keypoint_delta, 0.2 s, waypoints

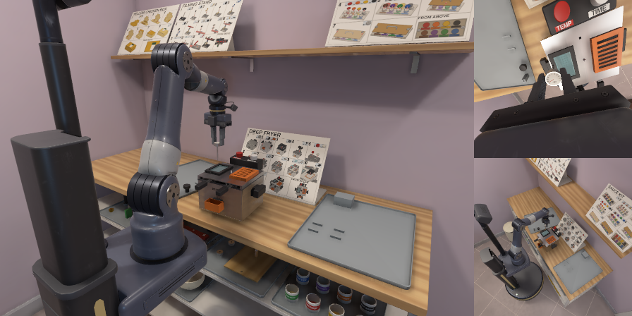R -80 299 1134, -1 100 0, 82 0 -57, 30. Base. Camera 563, 0 31 95, 100 0 0

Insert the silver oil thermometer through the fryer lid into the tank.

R550497493526499480477499515 B500500500
